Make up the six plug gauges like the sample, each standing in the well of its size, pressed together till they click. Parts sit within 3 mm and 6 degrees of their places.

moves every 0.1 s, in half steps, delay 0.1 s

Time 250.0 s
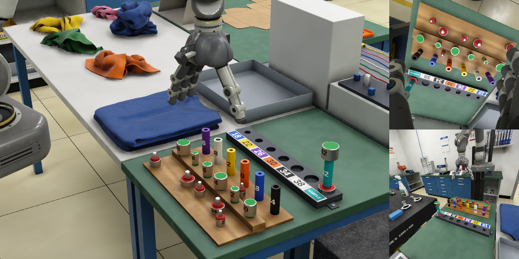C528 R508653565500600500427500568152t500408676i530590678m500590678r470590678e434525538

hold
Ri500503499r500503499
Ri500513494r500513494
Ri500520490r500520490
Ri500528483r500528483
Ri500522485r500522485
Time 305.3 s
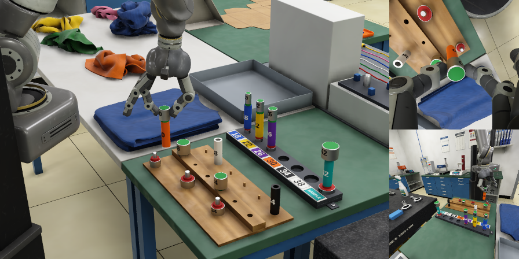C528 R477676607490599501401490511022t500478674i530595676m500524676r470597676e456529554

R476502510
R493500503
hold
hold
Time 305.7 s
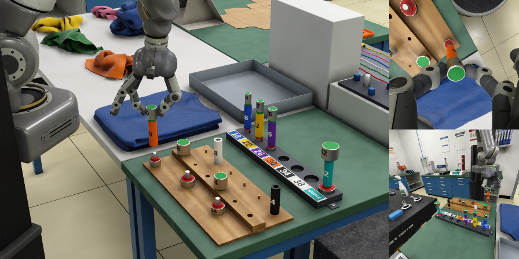C528 R471677610490599501401490511022t500478674i530595676m500524676r470597676e454529556

R501516498502498501500
R503532499
R503532499
R502526501
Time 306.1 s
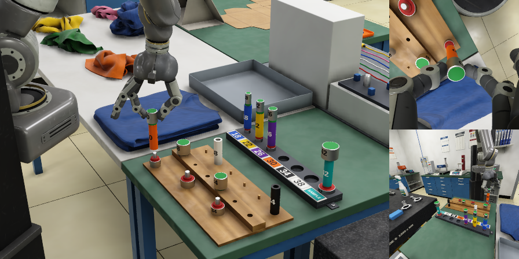C528 R471681610489599501401489510022t500478674i530595676m500524676r470597676e457531557

R498526499
R500530500
R500532500
R500532500
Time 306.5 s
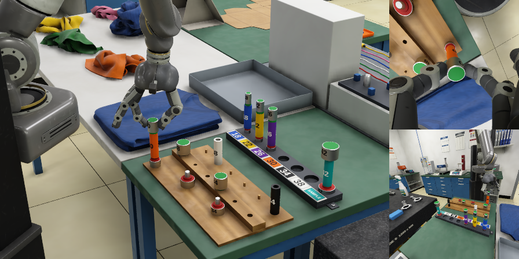C528 R472688610489599502401489509022t500479673i530595676m500524676r470597676e461535561

R498532499
hold
Rt500533483m500443465
R497528498
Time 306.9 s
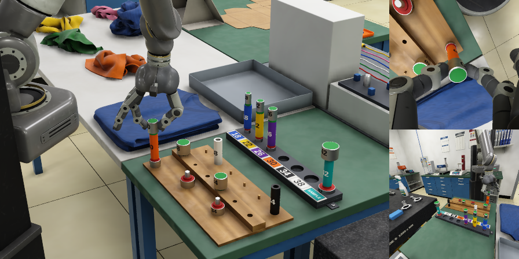C528 R472689610489599502401489509022t500481672i530595676m500526676r470597676e462535561

R497524498
R498504499
R498476499
R498440499
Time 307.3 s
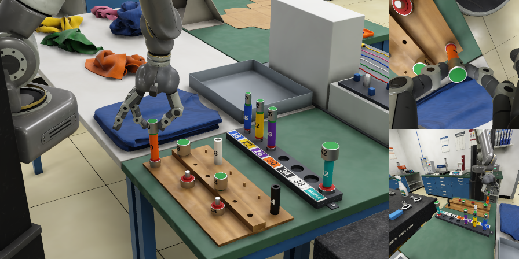C528 R472688610489599502401489509022t500480672i530595676m500525676r470597676e462535561

R504408501
R529412500t500535481
R559430502
R585452503
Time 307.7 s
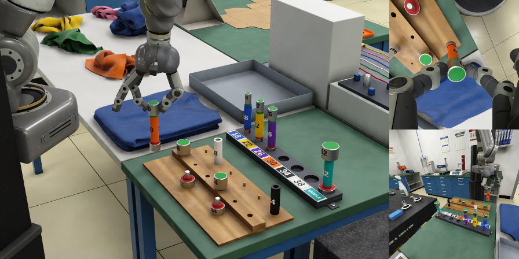C528 R474673610490599502401489509022t500479673i530595676m500525677r470597676e453528553

R597470503
R603484502
R603492502
R603498502
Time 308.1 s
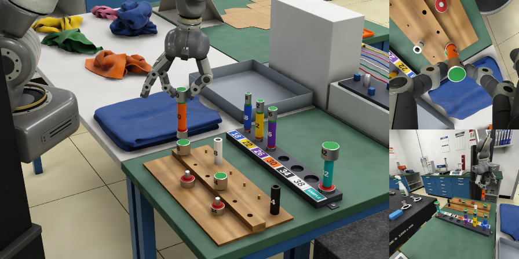C528 R494665611489599502401489509022t500479673i530595676m500525677r470597676e458530551

R603500502
R603504502
R601508504
R601512504
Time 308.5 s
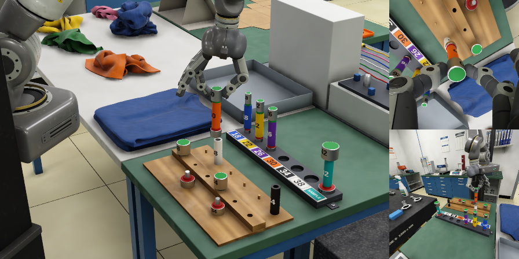C528 R517665611488599501401488509022t500479673i530595676m500525677r470597676e470539552

R600514503
R600518503
R599522505
R595528502
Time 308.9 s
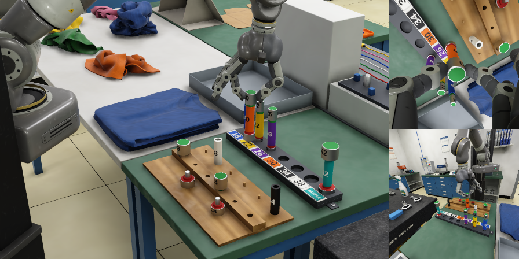C528 R540669612488599501401488509022t500479673i530595676m500525677r470597676e482553555

R587532504
R565534501
R539530503
R516516501
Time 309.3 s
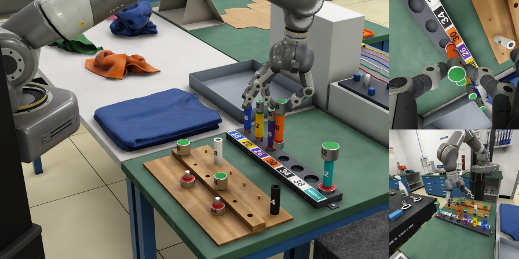C528 R558677612488599501401488510022t500479673i530595676m500525677r470597676e491569560

hold
hold
R500496500
hold
